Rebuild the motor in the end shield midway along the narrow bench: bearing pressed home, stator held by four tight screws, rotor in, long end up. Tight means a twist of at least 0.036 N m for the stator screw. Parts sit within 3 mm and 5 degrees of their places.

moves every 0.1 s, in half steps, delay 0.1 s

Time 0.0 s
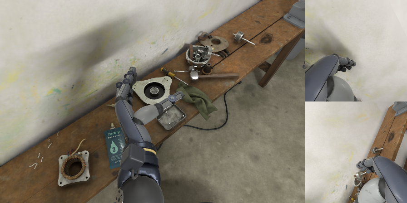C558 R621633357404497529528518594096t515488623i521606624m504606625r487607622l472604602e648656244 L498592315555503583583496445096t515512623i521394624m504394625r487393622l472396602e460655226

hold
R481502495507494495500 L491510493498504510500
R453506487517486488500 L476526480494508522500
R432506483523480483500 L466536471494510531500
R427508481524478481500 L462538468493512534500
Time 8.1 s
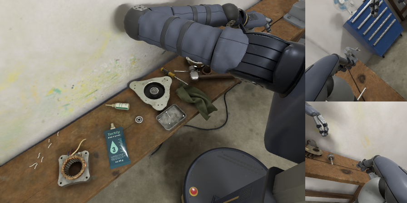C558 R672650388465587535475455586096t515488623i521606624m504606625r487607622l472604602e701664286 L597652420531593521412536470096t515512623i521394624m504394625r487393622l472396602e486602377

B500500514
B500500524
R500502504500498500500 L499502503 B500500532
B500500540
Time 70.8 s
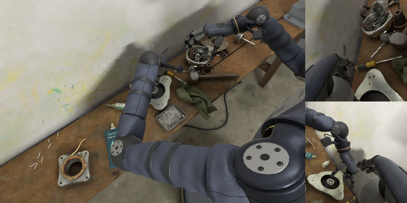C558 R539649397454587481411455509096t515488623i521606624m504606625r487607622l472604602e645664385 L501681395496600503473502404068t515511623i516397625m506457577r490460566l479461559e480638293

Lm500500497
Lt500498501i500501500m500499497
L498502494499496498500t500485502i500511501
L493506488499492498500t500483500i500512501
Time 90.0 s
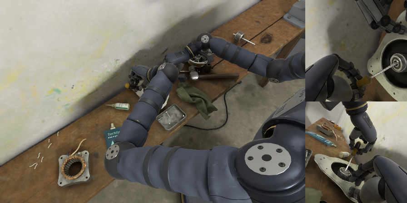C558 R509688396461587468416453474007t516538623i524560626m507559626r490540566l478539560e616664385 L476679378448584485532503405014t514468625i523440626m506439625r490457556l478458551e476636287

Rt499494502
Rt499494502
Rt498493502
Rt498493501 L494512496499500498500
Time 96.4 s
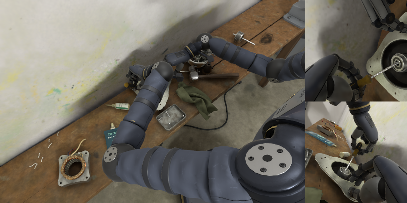C558 R509689396461586468416453474007t516537623i524560626m507559626r490540566l478539560e616665385 L474679378452587486528500404013t515468624i524440625m506439625r490459557l478459552e475634286

Rt498492502 Lr500498499
hold
Rt497491502
hold
Rt497490502 L499510498497500508500
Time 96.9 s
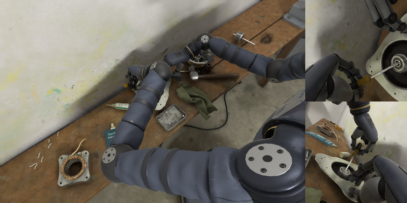C558 R509689396461586468416453474008t516536624i524560626m507559626r490540566l478539560e616665385 L474679378453587486529500404013t515468624i524440625m506439625r490457556l478458551e475634286

L504504500494500516500
L507500501492500521500
R501502502 L509498501491500524500
L512494502493500525500
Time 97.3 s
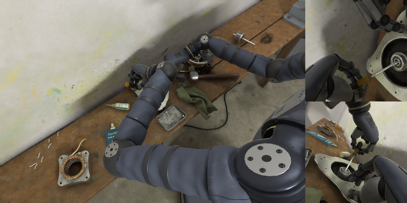C558 R509689396462587468416453474012t515532625i524560626m507559626r490540566l478539560e616665385 L475678378442579482529499404013t515468624i524440625m506439626r490457556l478458551e477635290

R503500501 L516488506493500525500
L518486507493500525500
Rt499497501 L520488507492500527500
L520492507492500527500
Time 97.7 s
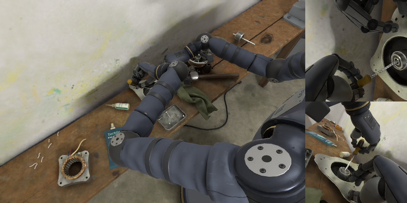C558 R509689396462587468416453474013t514531625i524560625m507559626r490540566l478539560e616665385 L478675379428566478529500404013t515468624i524440625m506439626r490457556l478458551e480636297

Rt499498501 L520492507492500527500
Rt500499500 L520494507492500527500e518496538
L519494505493500525500
Rt500499500 L512496503496500517500
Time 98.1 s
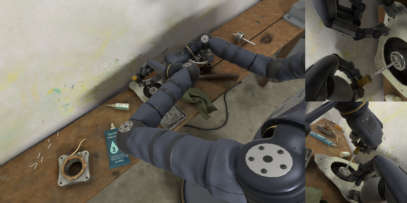C558 R509689396462587468416453473012t514532625i524560626m507559626r490540566l478539560e616665385 L482673381417549475529500404013t515468624i524440625m506438626r490457556l478458551e484635305

R497500499t500499500 L504500500
hold
Rt500500499
Rt500501500 Lt504476491m499513494
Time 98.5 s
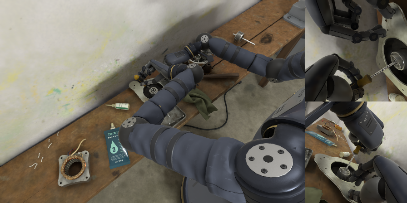C558 R509689396462587468416453473012t514532624i524560626m507559626r490540566l478539560e616665385 L483673381415547475529501404013t515468624i524440625m506438626r490457556l478458551e484636306

hold
Rt501502500 L495500498502500495500
L487504495506500484500
L481506491509502476500
L478506490511502476500
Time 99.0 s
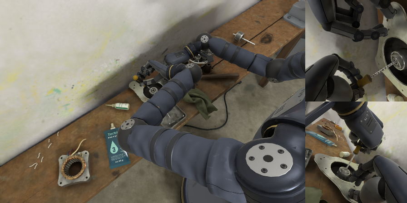C558 R509689396462587468416453474011t515534625i524560626m507559626r490540566l478539560e616665385 L481674380419554476529501404013t515468624i524440625m506439626r490457556l478458551e482636301

L481506491511500476500
L482508494509500476500
L483510496508500477500
R500502500 L482512494506500478500
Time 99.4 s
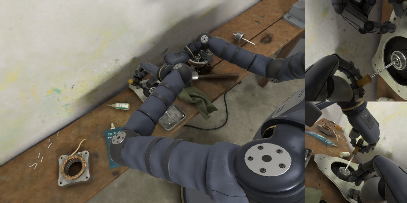C558 R509689396462587468416453474010t515534624i524560626m507559626r490540566l478539560e616665385 L478676379430569481529503404013t515468624i524440625m506439626r490457556l478458551e478636293

L482512494506500478500
L485510496506500482500
R500502500 L488508497504500485500
L489508496503500486500
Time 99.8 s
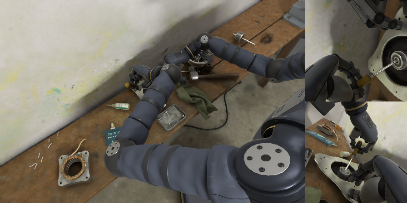C558 R509689396462587468416453474010t515534624i524560626m507559626r490540566l478539560e616665385 L475678378441579484529503404013t515468624i524440625m506439626r490457556l478458551e476635288

R500504500 L488510497503500486500
L488512497503500488500
L487514495502498490500
Rt499496501 L489516494502498490500e494494487
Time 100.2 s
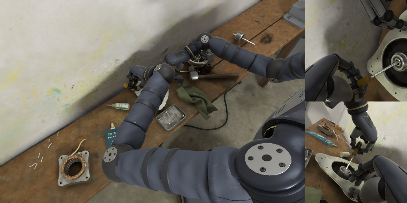C558 R509689396461586468416453474007t516537624i524560626m507559626r490540566l478539560e616665385 L474679378449585487529503404013t515468624i524440625m506439625r490457556l478458551e475635285

L489518494502500488500e494494485
R497508499t498494502 L487520495500500489500
Rt498492502 L489520494499498492500
hold
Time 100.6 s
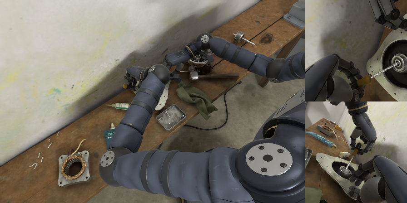C558 R509689396461586468416453474005t516539623i524560626m507559626r490540566l478539560e616664385 L473680378455588489529503404013t515468624i524440625m506439625r490457556l478458551e474634283

Rt498491502
Rt497490502 L491518495499500498500
Rt497489503
R498510501
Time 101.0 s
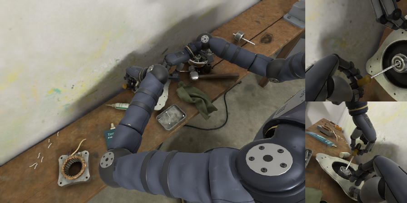C558 R509688396461586468416452474006t516538623i524560626m507559626r490540566l478539560e616664385 L473680377456589490529503404013t515468624i524440625m506439625r490457556l478458551e474634283

Rt497488503
Rt497488502
Rt497488502
Rt497488502 L491518495498498496500
